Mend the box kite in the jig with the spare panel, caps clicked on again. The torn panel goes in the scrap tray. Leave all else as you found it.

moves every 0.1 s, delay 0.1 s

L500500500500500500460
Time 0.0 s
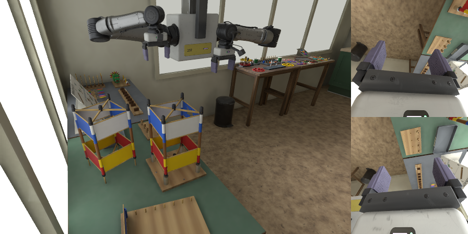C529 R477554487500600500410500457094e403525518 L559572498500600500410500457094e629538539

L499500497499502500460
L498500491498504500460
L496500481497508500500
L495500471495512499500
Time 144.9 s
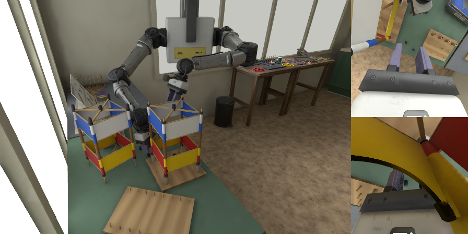C529 R463659449514599492453500412032e419589521 L494606471465590474440500580032e589553504

L500556501500506500500
L500556501501506500500
L501557501501506499500e490530507
L500556501500507499500e489527508
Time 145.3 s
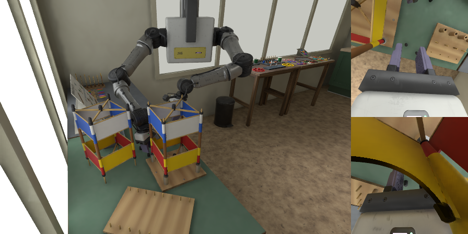C529 R463659449514599492453500412032e419589521 L494631472464590478447500585032e586567506

L500553500500506500500e488528509
L500550500500506500500e488528510
L500538501500504500500e489521508
L500526501500503499500
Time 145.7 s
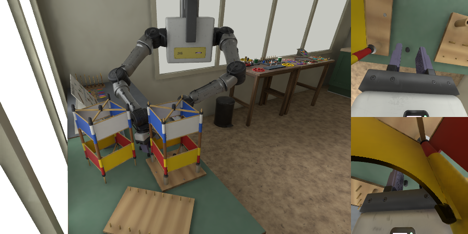C529 R463659449514599492453500412032e419589521 L494653472462591481455500590032e581579510

L501512499
L500504500
hold
hold
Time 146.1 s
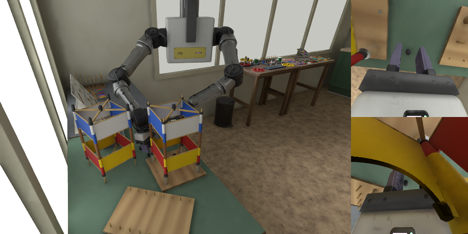C529 R463659449514599492453500412032e419589521 L494658472463591482457500590032e579583512

R500504500 L500504499
R501510500 L499509499
R501515501 L499514500
R501517501 L499517501500500501500
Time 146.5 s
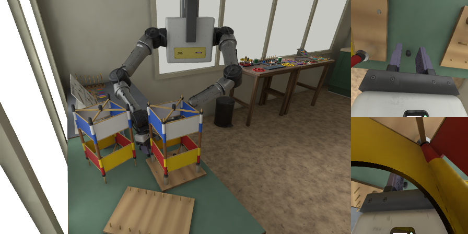C529 R464662449514599492453500412032e420590521 L493661472463591482457500590032e578584513

R500516500 L499516500
R501512500 L499512500
R501506500 L499506500
hold
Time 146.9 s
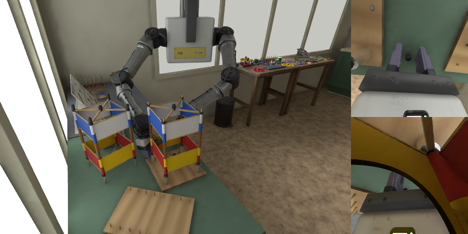C529 R464668449514599492453500412032e423593521 L493667472462591482457500590032e576588515

hold
R500500500500499500468 L501500499500499500468
hold
L500500500
hold
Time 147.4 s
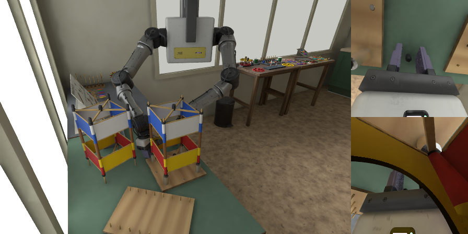C529 R464668449514599492454500411026e423593521 L493667472462591482456500590028e575589515

hold
hold
R500499500 L500499500
R500494500 L500494500
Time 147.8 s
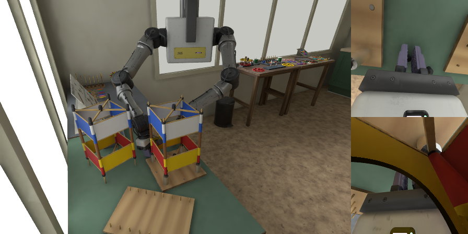C529 R464668449514599492454500411013e423593521 L493667472462591482456500590013e575589515

R500488499 L500488500
R500485499e493491498 L500485499
R500486500 L500486499
R500492500 L500492500
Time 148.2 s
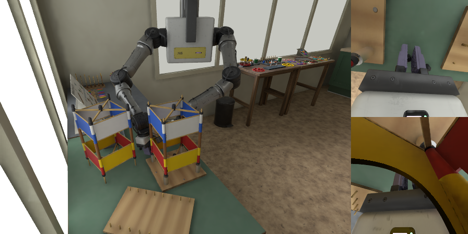C529 R464664449514599492454500411013e421591521 L493663472462591482456500590013e577586514

hold
R500500500
hold
hold
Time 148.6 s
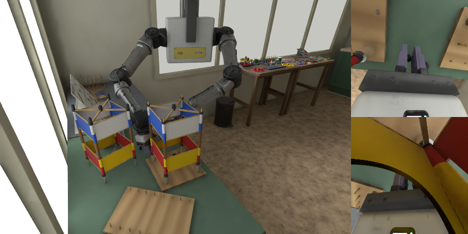C529 R464662449514599493454500411013e420590520 L493661472462591482456500590013e578585513

hold
R500495500500503500500 L500492500500499500500
R500488500500506500500 L500483500500498500500e505488494
R500476499500511500500 L501468499500495500500e509479490
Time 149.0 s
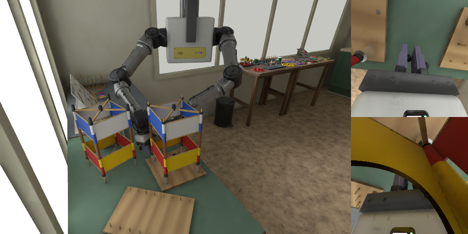C529 R464661449514599492452500412013e420590520 L493659472462591481456500590013e578585513

R500467499500515500500 L501456499500493500500
R500462499500518500500 L500447499500492500500
R500460500501519500500 L500445499501491500500
R499459500501520500500 L500444500501491500500e507468490
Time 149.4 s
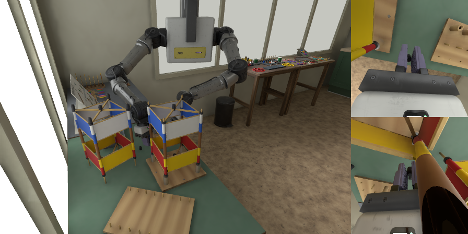C529 R464648449512599489435500424013e415585521 L493642472464591478448500585013e583575509

R500458499500520500500 L501444499500491500500e507466491
R500459499500519500500 L500444499500491500500e505467493
R500459500500519500500 L500444499500492500500e502469494
R499459500500520500500 L502444497500492499500e502467495
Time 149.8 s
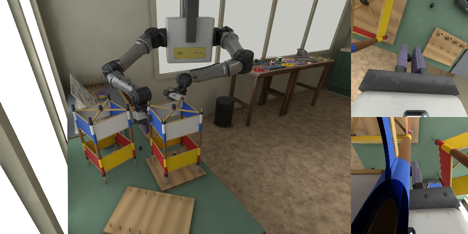C529 R464631449508599487416500446013e411579520 L494618472467591473436500577013e586561505

R499459499500519500500e496483495 L504445494500491500500e502468497
R500454499500519500500 L506445488500490500500e502469498
R501450498500519500500 L509449482500490500500e502471499
R501450497501519500500e502488495 L514456473500489500500e502475500
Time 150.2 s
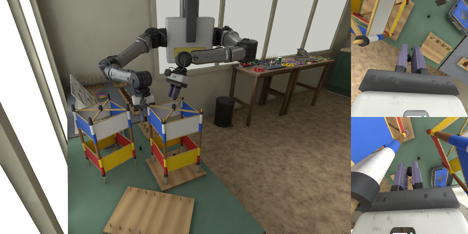C529 R463612448504599484404500472013e409572518 L495594469471591469427500568013e588547503

R502452496501519500500e506482489 L519464464500487500500e501480500
R503458495500519500500 L523477457500487500500e499489500
R502461493500520500500 L524487453500489500500e497493500
R503469491500520500500 L525495450500490500500
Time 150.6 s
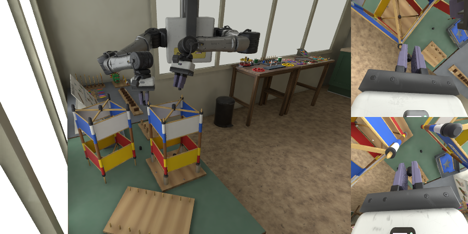C529 R464591447500599484400500501013e412564514 L503578455477591465416500554013e588539504

R505475489500519500500 L526497449500491500500
R506480488500519500500e515486489 L527498449499491500500
R507486486500519500500e514480489 L526499450499491500500
R507493483500518500500 L524500452499491500500
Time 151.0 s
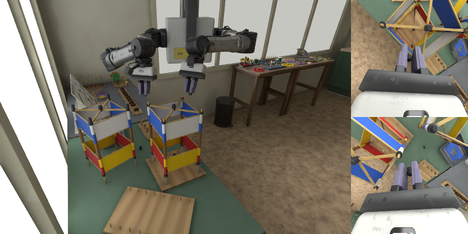C529 R466581443496599485403500526013e417558509 L512576435482591463410499543013e584539503

R507498482500516500500 L521502457499492500500
R507505486500511500500 L514506472499495499500
R504508492 L507510486
R501507497 L502509495
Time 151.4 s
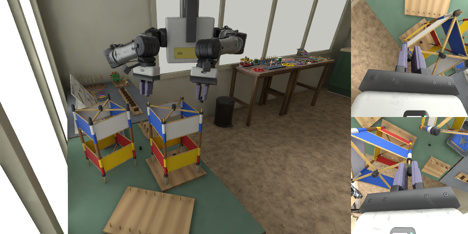C529 R469578435492599487414500551013e425554505 L522577416486591461405499531013e571540504

hold
L500500499500499500500
hold
R500500501500501500500
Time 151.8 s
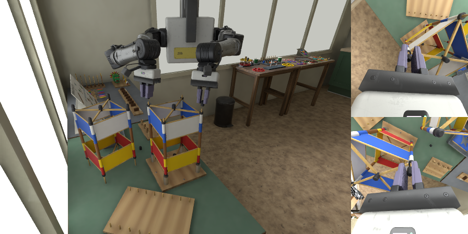C529 R469580435492599487414500551013e426555504 L523579414487591460405500531013e569541504

hold
hold
R500505500 L499505501500501500500
R500510501 L498509502
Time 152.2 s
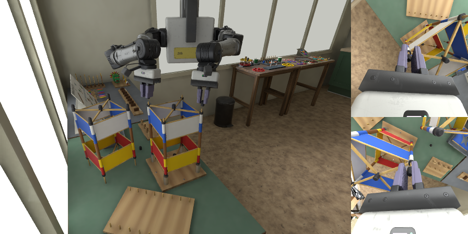C529 R469580435492599487415500552013e426555504 L523579414487591460405500530013e568541504

R500512502 L498511502
R500510501 L499511501
R500508499 L500510500
R500507499 L500508499
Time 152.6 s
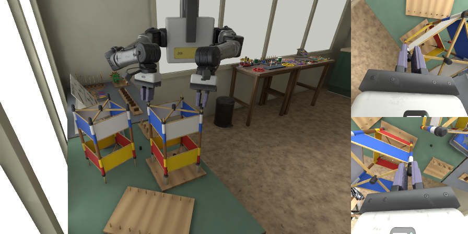C529 R469585435492599487415500552013e425557505 L522583415487591460405500531013e569543504

R500505500
R500502500499500501500 L500501500
hold
hold
